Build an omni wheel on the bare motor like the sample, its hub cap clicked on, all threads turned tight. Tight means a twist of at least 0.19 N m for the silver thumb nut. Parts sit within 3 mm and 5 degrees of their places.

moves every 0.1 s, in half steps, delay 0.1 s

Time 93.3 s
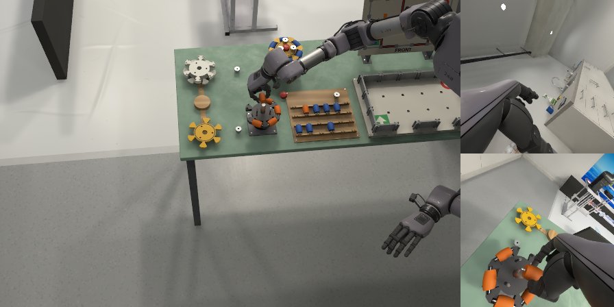C559 R533893553532595503406532507012t514528624i522564625m505545563r488543556l472540551e617838580 L632863386456565438564571530096t515512623i526395624m505394625r484394622l460398603e746857450

R445540483503500489500
R471564492
R488570495502500499500
R500560500
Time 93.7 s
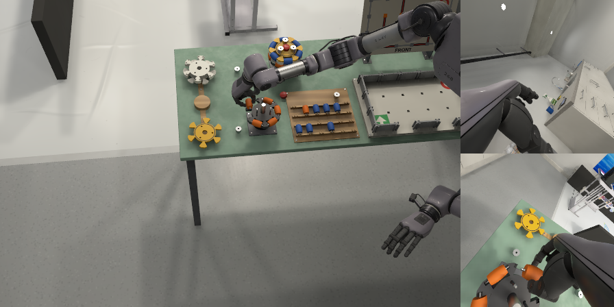C559 R521899550541591504409540506012t514528624i522564625m505545563r488543556l472540551e605838559 L632863386456565438564571530096t515512623i526395624m505394625r484394622l460398603e746857450

R501542502
R499524502
R501510502
hold
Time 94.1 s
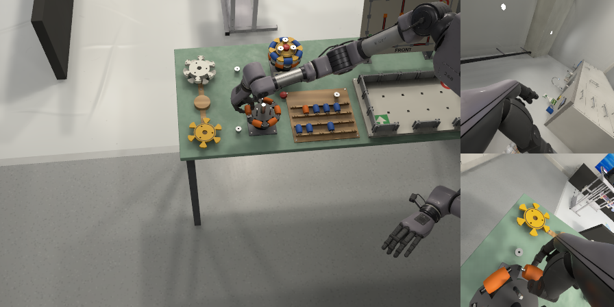C559 R521909549540591505409540506012t514528624i522564625m505545563r488543556l472540551e603838554 L632863386456565438564571530096t515512623i526395624m505394625r484394622l460398603e746857450

hold
hold
hold
hold
R500502500500502500500
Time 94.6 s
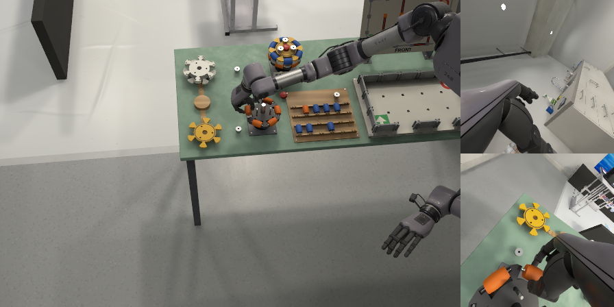C559 R521909550540592505408540506012t514528624i522564625m505545563r488543556l472540551e604838554 L632863386456565438564571530096t515512623i526395624m505394625r484394622l460398603e746857450

R500504500500506500500
R499508498500506500500
R500510500
R500510500
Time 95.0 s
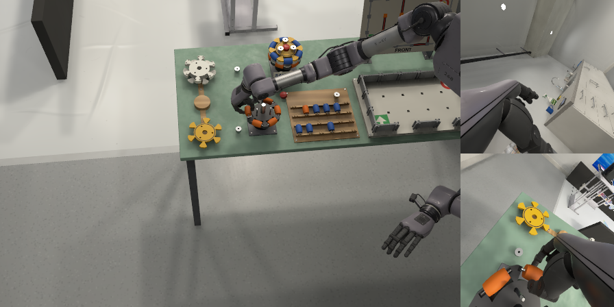C559 R521910549540591504409540509012t514528624i522564625m505545563r488543556l472540551e604838554 L632863386456565438564571530096t515512623i526395624m505394625r484394622l460398603e746857450

R500510500
R500510500
R500510500
R500510500
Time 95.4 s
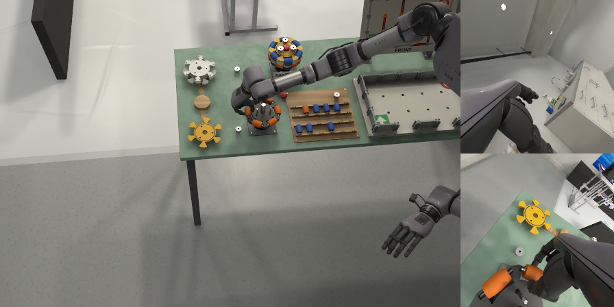C559 R521912549540591504409540509012t514528624i522564625m505545563r488543556l472540551e603838552 L632863386456565438564571530096t515512623i526395624m505394625r484394622l460398603e746857450

R500510500t504512497l500500499
R500508500
hold
R500500500
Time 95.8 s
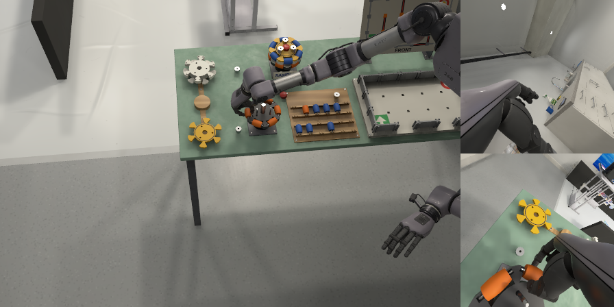C559 R521914550540592504409540509012t515527624i522563625m505545563r488543556l472540551e603838551 L632863386456565438564571530096t515512623i526395624m505394625r484394622l460398603e746857450

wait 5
Rt502510498i499491497
Rt501503499i500497499
R502500499t500499500i500501500
hold
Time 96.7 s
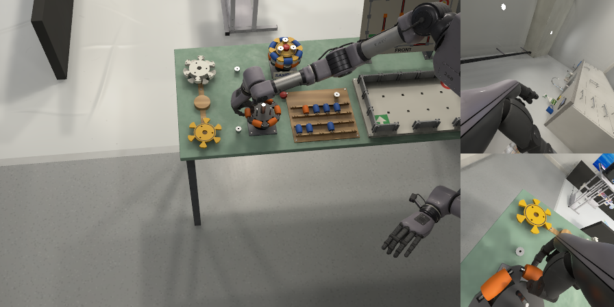C559 R521914549540592504409540509013t515527624i522564625m505545563r488543556l472540550e603838551 L632863386456565438564571530096t515512623i526395624m505394625r484394622l460398603e746857450

R500500500t500499500i500501500
Rt500499500
Rt500497500i500503500
hold
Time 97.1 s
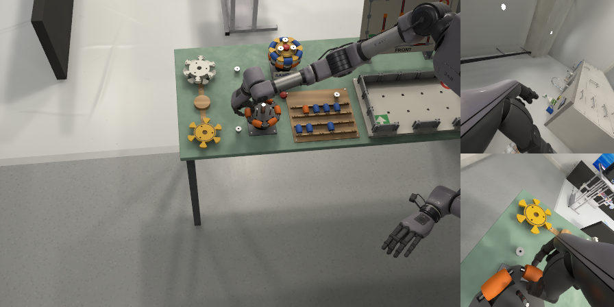C559 R521914549540592504409540509015t515525624i522566626m505545563r488543556l472540550e603838551 L632863386456565438564571530096t515512623i526395624m505394625r484394622l460398603e746857450

Ri500503500m500500501r500500501l500500501
Ri500502500m500499505r500499505l500499504
R500496500m500499506r500497506
R500474500m500500506r500497507l500499504
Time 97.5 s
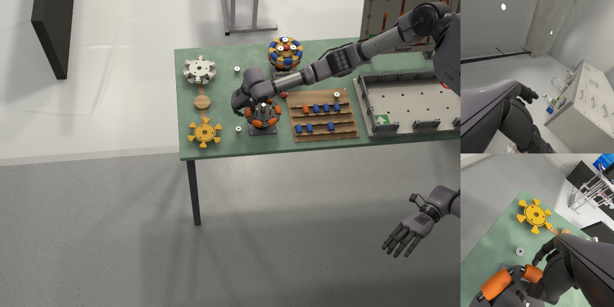C559 R521914549540592504409540509019t515523624i522569626m505544565r488542559l472539553e603838551 L632863386456565438564571530096t515512623i526395624m505394625r484394622l460398603e746857450

R501446502m500500506r500499505l500499505
R507420504499500504500m500500505r500500504
R521412506500500508500m500499504l500499504
R548426513500500513500
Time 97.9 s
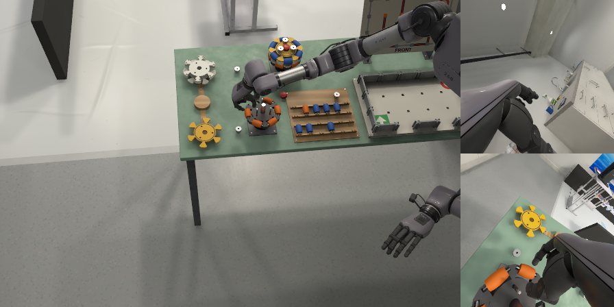C559 R522901550538593504408537509019t515523624i523570626m505544573r489540565l473538558e606839558 L632863386456565438564571530096t515512623i526395624m505394625r484394622l460398603e746857450

R570454519498500513500m500500501
R600488527498500513500
R615516530498500515500
R628532531497500520500
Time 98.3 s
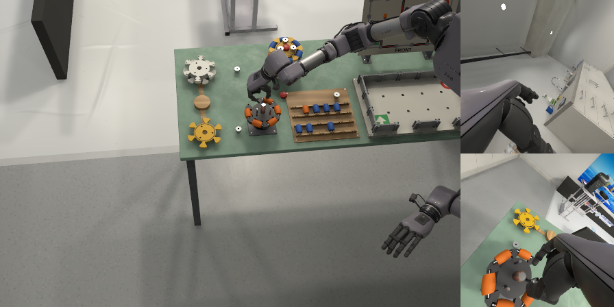C559 R538894554527596504404527509019t515523624i523570626m505544574r489540566l473538560e620838582 L632863386456565438564571530096t515512623i526395624m505394625r484394622l460398603e746857450

R630538530496498520500
R632540530496498520500
R630540530496500520500
R626548530495500518500
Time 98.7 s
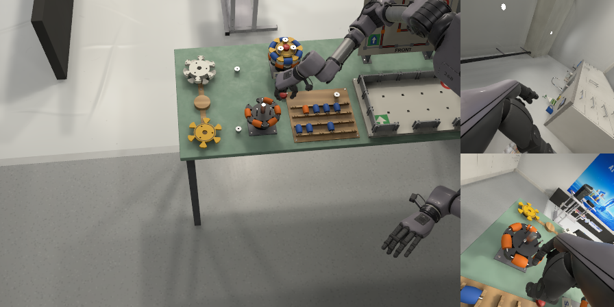C559 R564901560512599503401512508019t515523624i523570626m505544574r489540566l473538560e642828604 L632863386456565438564571530096t515512623i526395624m505394625r484394622l460398603e746857450

R613558529496498516500
R584570523498498513500
R554576513498500509500
R524564503497500505500
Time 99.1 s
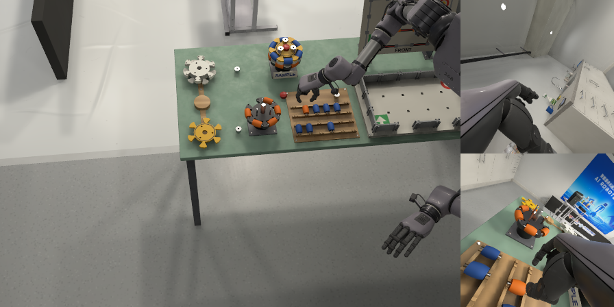C559 R584914566501600501400501507019t515523624i523570626m505544574r489540566l473538560e665827607 L632863386456565438564571530096t515512623i526395624m505394625r484394622l460398603e746857450

R508546500
R501524502
hold
hold
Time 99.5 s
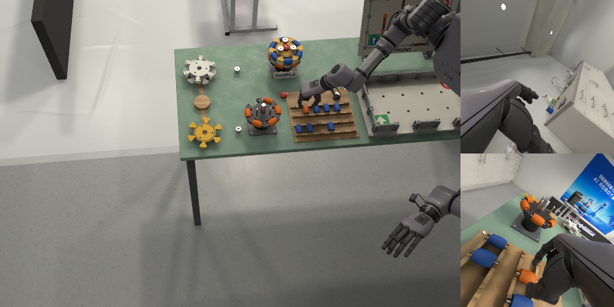C559 R586922566500600500400500507019t515523624i523570626m505544574r489540566l473538560e671834600 L632863386456565438564571530096t515512623i526395624m505394625r484394622l460398603e746857450

hold
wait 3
R498516501
R497530503
R498534501
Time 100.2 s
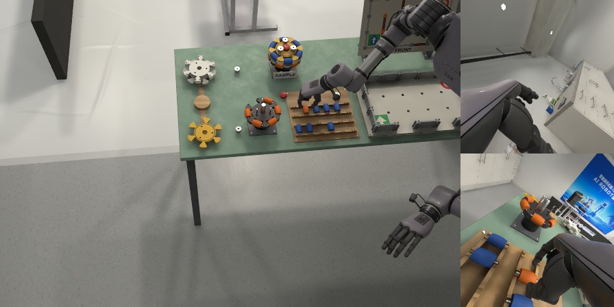C559 R586923566500600500400500507019t515523624i523570626m505544574r489540566l473538560e671834599 L632863386456565438564571530096t515512623i526395624m505394625r484394622l460398603e746857450

R498528501
R500516500
R500506500
hold
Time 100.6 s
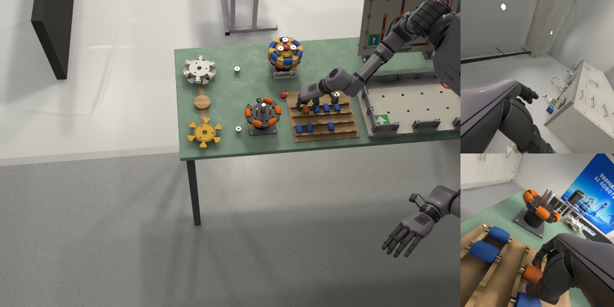C559 R585929566500600500400500507019t515523624i523570626m505544574r489540566l473538560e672838595 L632863386456565438564571530096t515512623i526395624m505394625r484394622l460398603e746857450

Rt500501500i500498500
Rt500504500i499495500
hold
Ri500495500
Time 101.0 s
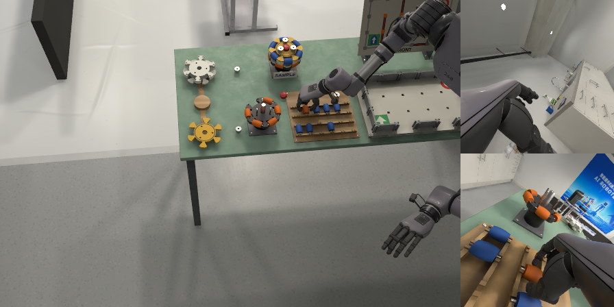C559 R585929566500600500400500507017t515524624i522568626m505544574r489540566l473538560e672838595 L632863386456565438564571530096t515512623i526395624m505394625r484394622l460398603e746857450

Rt500503501
Rt500502500i499496499
Rt501507498i500492497m500500498r500500498l500500498
Rt501512496i499487495m500500497r500500497
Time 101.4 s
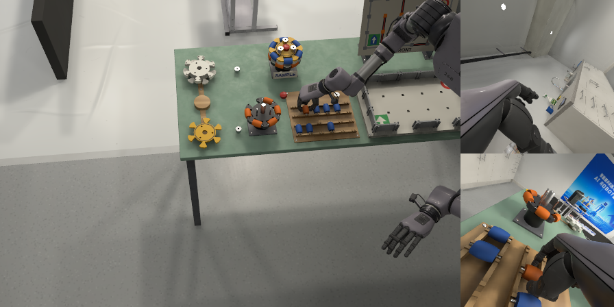C559 R585929566500600500400500507013t515526625i522565626m505544574r489540566l473538560e672838595 L632863386456565438564571530096t515512623i526395624m505394625r484394622l460398603e746857450

Ri499488496m500500497l500500497
R500498500t501512497i499488496m500500497r500500497
R500492500m500500497r500500497l500500498
R501476502m500500497l500500498
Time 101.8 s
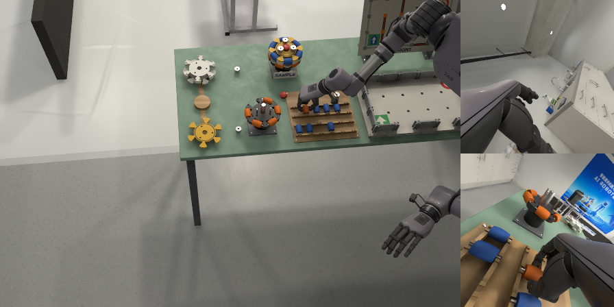C559 R585929566500600500400500507011t514527624i522563625m505544571r489540563l473538557e672838595 L632863386456565438564571530096t515512623i526395624m505394625r484394622l460398603e746857450

R498456501499502498500m500500497r500500497l500500498
R484438501501512496500
R466428500502522491500t503512497m500500497r500501497l500501498
R447432497500528487500
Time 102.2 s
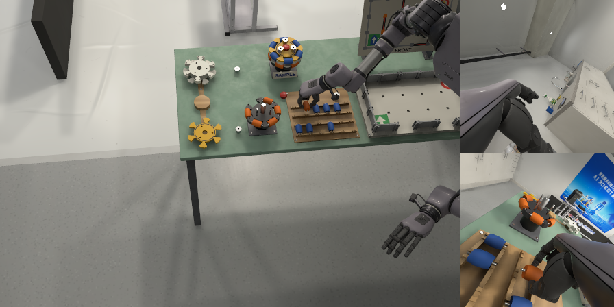C559 R584921566501600500401501511011t514527624i522563625m505544567r489540559l473538555e670833601 L632863386456565438564571530096t515512623i526395624m505394625r484394622l460398603e746857450

R436444496500532485500m500500497l500501498
R430456496500536485500r500501499l500501498
R426462497498538486500
R427468499498536486500m500501499r500501499
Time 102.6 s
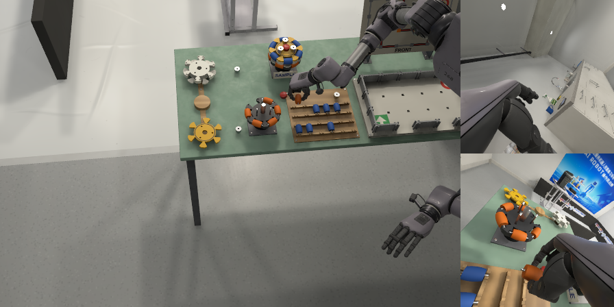C559 R573909566510599498406510533011t514527624i522563625m505544564r488541557l473539552e655831604 L632863386456565438564571530096t515512623i526395624m505394625r484394622l460398603e746857450

R429470500497536484500
R431472500495536485500
R429472498494536487500
R429472500494536487500
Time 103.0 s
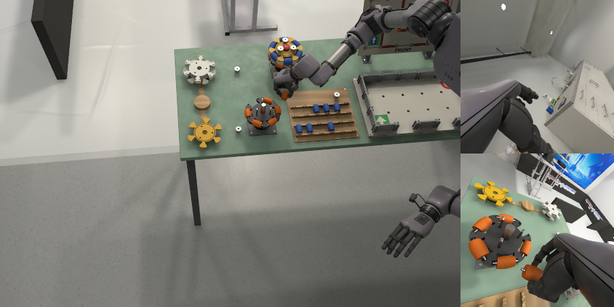C559 R558903565520598491419521555012t514527624i522563625m505545563r488542556l472539552e639833598 L632863386456565438564571530096t515512623i526395624m505394625r484394622l460398603e746857450

R429472500494536487500
R427474501493536490500
R427480499493534490500
R423494500491534490500
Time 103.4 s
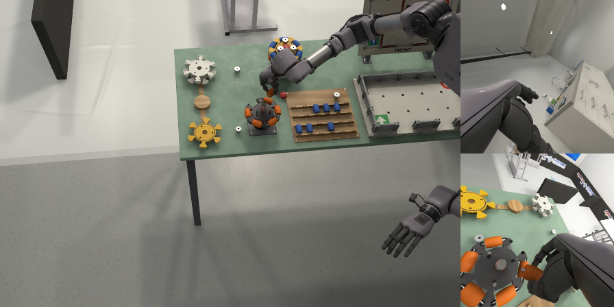C559 R544897565525595480438531572012t514527624i522563625m505545563r488542556l472539552e624836589 L632863386456565438564571530096t515512623i526395624m505394625r484394622l460398603e746857450

R427512499491532492500
R450540500494524495500
R473558500497514497500
R492560500
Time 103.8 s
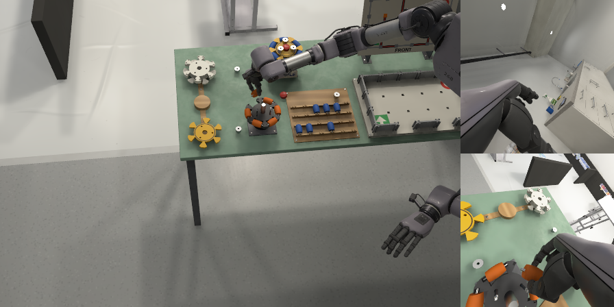C559 R529899564525591468458540582012t514527624i522563625m505545563r488542556l472539552e610837572 L632863386456565438564571530096t515512623i526395624m505394625r484394622l460398603e746857450

R498546501
R501526502
hold
hold
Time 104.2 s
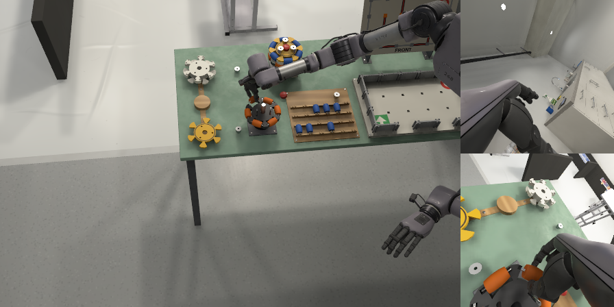C559 R528909564525591467461541582012t514527624i522563625m505545563r488542556l472539552e608838565 L632863386456565438564571530096t515512623i526395624m505394625r484394622l460398603e746857450

R500500500
hold
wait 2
R500502500t504512497r500501500l500501499
R502506499500504500500
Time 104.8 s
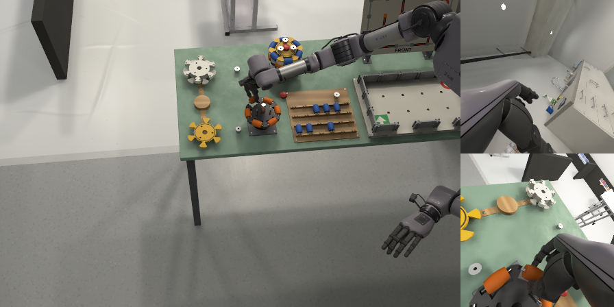C559 R528909564525591467460540583012t514527624i522563625m505545563r488542556l472539552e608839565 L632863386456565438564571530096t515512623i526395624m505394625r484394622l460398603e746857450

R502508499500506500500
R500510500
R498510501
R500510500
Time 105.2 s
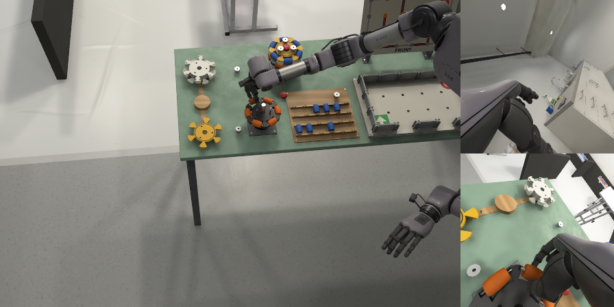C559 R528911564524591467463540584012t516527624i522563625m505545563r488543556l472540551e608839564 L632863386456565438564571530096t515512623i526395624m505394625r484394622l460398603e746857450

R500510500
R500512500
R500512500
R500510500
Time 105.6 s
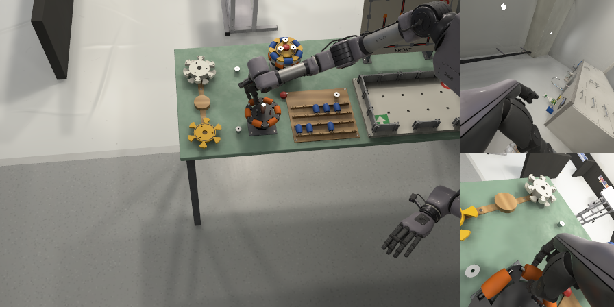C559 R528913564524591467463540583012t516527624i522563625m505545563r488543556l472540551e607839562 L632863386456565438564571530096t515512623i526395624m505394625r484394622l460398603e746857450

R500508500
hold
R502500499
hold
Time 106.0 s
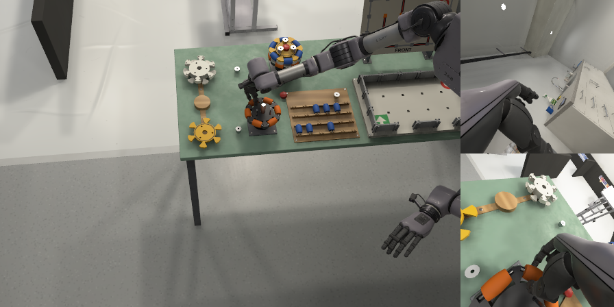C559 R528914564524591467462540583012t515527624i522563625m505545563r488543556l472540551e607839561 L632863386456565438564571530096t515512623i526395624m505394625r484394622l460398603e746857450

hold
R500500500
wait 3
R502500501t502513497i499489497
hold
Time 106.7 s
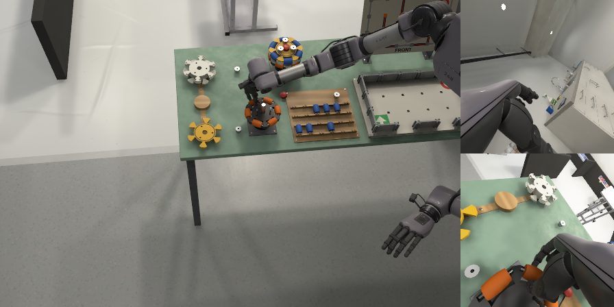C559 R528914564524591467462540583012t515527624i522563625m505545563r488543556l472540551e607839561 L632863386456565438564571530096t515512623i526395624m505394625r484394622l460398603e746857450

R503500503
hold
Rt501509498i499491497
Rt501503499i500497499
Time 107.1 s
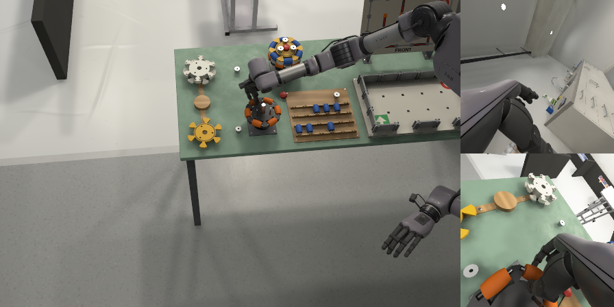C559 R529914565524591467462540583012t515527624i522564625m505545563r488543556l472540551e607839562 L632863386456565438564571530096t515512623i526395624m505394625r484394622l460398603e746857450

Rt500499500i500501500
hold
Rt500499500i500501500
Rt500499500i500501500
Rt500497500i500503500
hold
Ri500503500m500499502r500499502l500499502
Rm500499506r500499505l500499504
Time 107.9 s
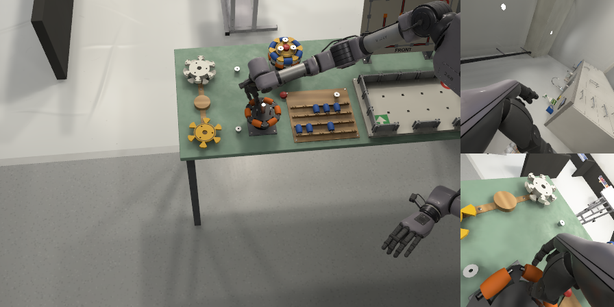C559 R529914565524591467463540584018t515523624i522568626m505545563r488543556l472540551e607839562 L632863386456565438564571530096t515512623i526395624m505394625r484394622l460398603e746857450

R500496500m500498507r500499505l500499504
R502474499502500501500m500499507r500499505l500499505
R502446499507500504500t500498501i500502500m500500505r500499505l500499504
R503426497526500517500t500495501i500506500m500501504r500499504l500499504
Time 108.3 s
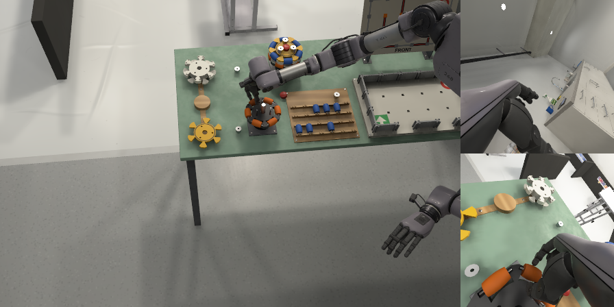C559 R529910564523592468462539584018t515523624i522570626m505543571r488541562l473539556e608839564 L632863386456565438564571530096t515512623i526395624m505394625r484394622l460398603e746857450

R503414495542502529500t500492500i501509500r500499503
R507420489545502531500t500490500i501510500
R506430492537502527500t500488500i501511500
R503456495522502517500t500488500i501511500
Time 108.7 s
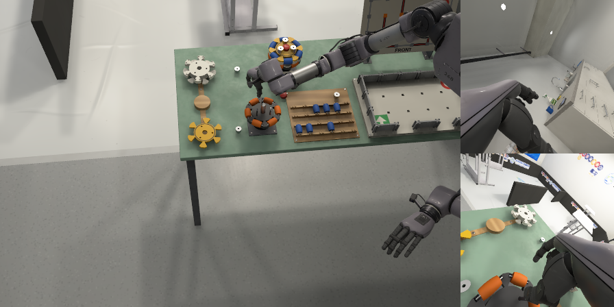C559 R529894564505600494459508591033t515514624i523580626m505544574r489540566l473538559e616843568 L632863386456565438564571530096t515512623i526395624m505394625r484394622l460398603e746857450

R500484500t500488500i501511500
R499498502502500499500t500488500i501511500
R500500500t500488500i501511500
Rt500489499i501511499
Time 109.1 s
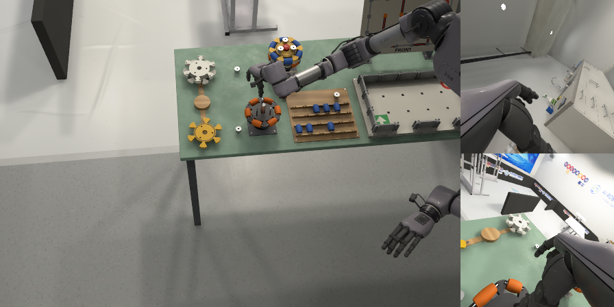C559 R529890565500600500459500591055t515499625i525594626m505544574r489540566l473538559e618844567 L632863386456565438564571530096t515512623i526395624m505394625r484394622l460398603e746857450

Rt501491498i501509499
hold
hold
Rt500499500
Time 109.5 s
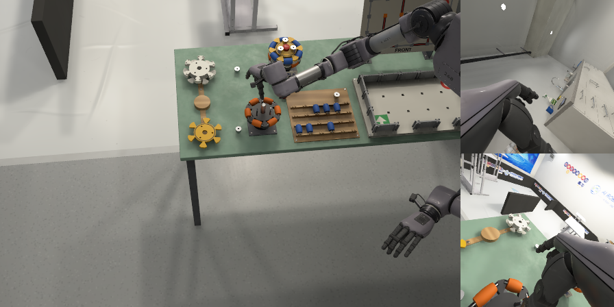C559 R529890564500600500459500591071t515488623i526605625m505544574r489540566l473538559e618845567 L632863386456565438564571530096t515512623i526395624m505394625r484394622l460398603e746857450

hold
B502500499
B508497497
B517494492
B528490487
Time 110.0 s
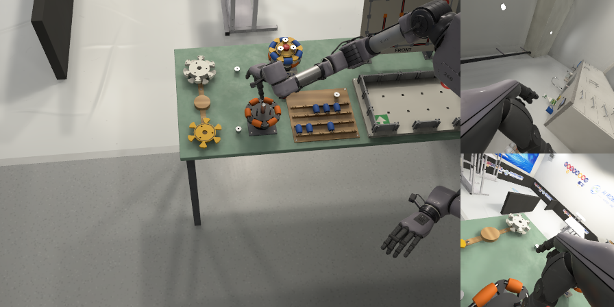C559 R529890565500600500459500591072t515488623i526605625m505544574r489540566l473538559e617845567 L631863386456565438564571529096t515512623i526395624m505394625r484394622l460398603e745857450

B539487482
B548483478
B555480475
B560478473
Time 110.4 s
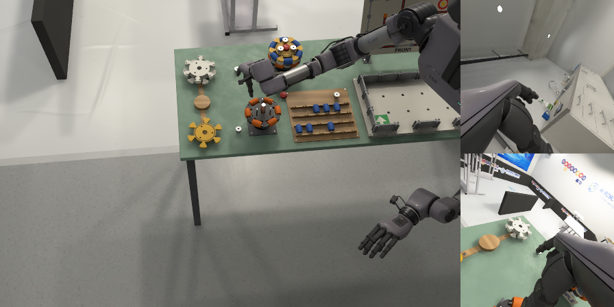C559 R517890568500600500464500593071t515488623i526605625m505544574r489540566l473538559e606845567 L611863385453565440565571526096t515512623i526395624m505394625r484394622l460398603e727857443

B563477471
B564477470
B565477470
B563477471
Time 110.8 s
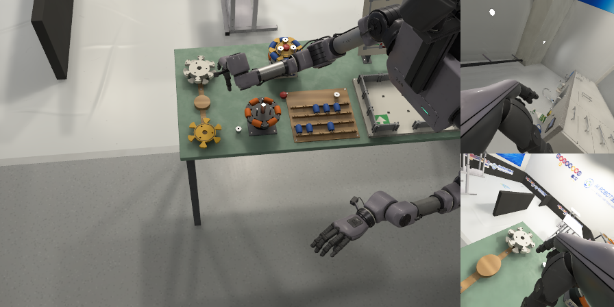C559 R496890576500600500472500596071t515488623i526605625m505544574r489540566l473538559e585845567 L574863386448565444567571521096t515512623i526395624m505394625r484394622l460398603e696857434

B560478472
B556480474
B549483477
B539486482
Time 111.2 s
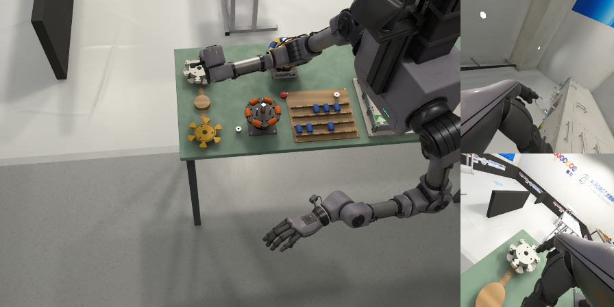C559 R477890586500600500479500598071t515488623i526605625m505544574r489540566l473538559e564845569 L539863389444565449568571515096t515512623i526395624m505394625r484394622l460398603e664857428

B530489486
B520493490
B510497495
hold
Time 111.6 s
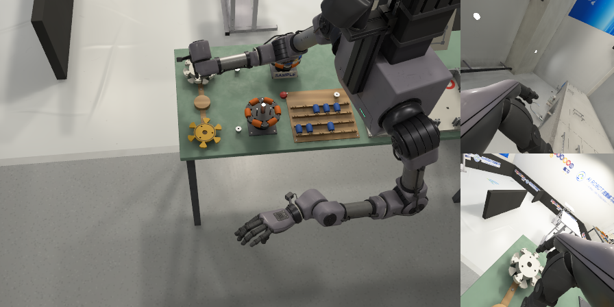C559 R467890592500600500484500599071t515488623i526605625m505544574r489540566l473538559e554845571 L520863393442565451569571512096t515512623i526395624m505394625r484394622l460398603e647857426

hold
hold
hold
hold
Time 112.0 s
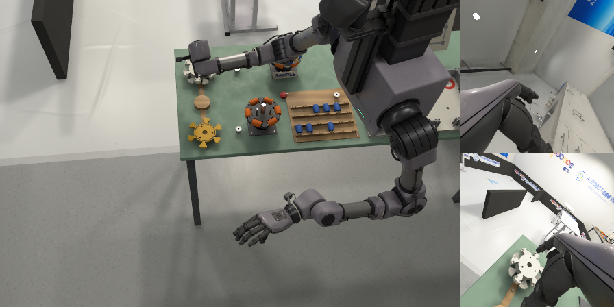C559 R467890592500600500484500599071t515488623i526605625m505544574r489540566l473538559e553845571 L520863393442565451569571512096t515512623i526395624m505394625r484394622l460398603e647857425

hold
R502516518500480500500
R503532536500458500500
R508542547500442500500
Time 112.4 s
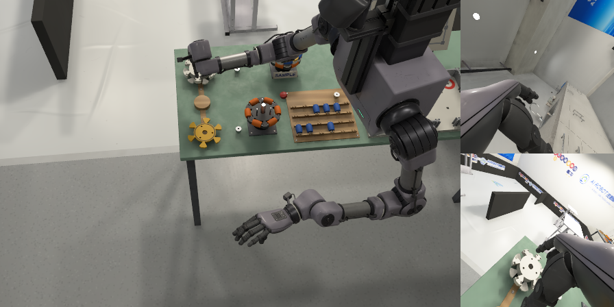C559 R467892594500600500475500597071t515488623i526605625m505544574r489540566l473538559e555844573 L520863393442565451569571512096t515512623i526395624m505394625r484394622l460398603e647857425

R505542546500436500500
R505544546498434501500
R505544546498432501500
R507542545499432503500
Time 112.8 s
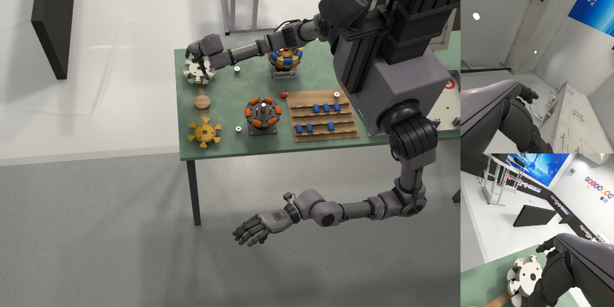C559 R468901603501600500436501576071t515488623i526605625m505544574r489540566l473538559e564840586 L520863393442565452569571512096t515512623i526395624m505394625r484394622l460398603e647857425

R506542544499432503500
R506544544498432501500
R505546546498434501500
R502542541501448502500
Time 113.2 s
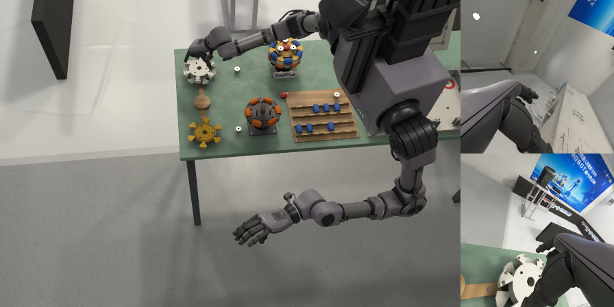C559 R469911612501600500407501538071t515488623i526605625m505544574r489540566l473538559e568834594 L520863393442565452569571512096t515512623i526395624m505394625r484394622l460398603e647857425

R502534529501466502500
R501522513500484500500
R501508506500494500500
hold
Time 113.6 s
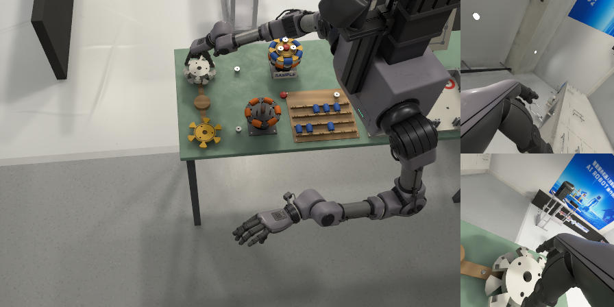C559 R469917617500600500401500517071t515488623i526605625m505544574r489540566l473538559e564833593 L520863393442565451569571512096t515512623i526395624m505394625r484394622l460398603e647857425

hold
hold
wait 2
R498518501
R499536503
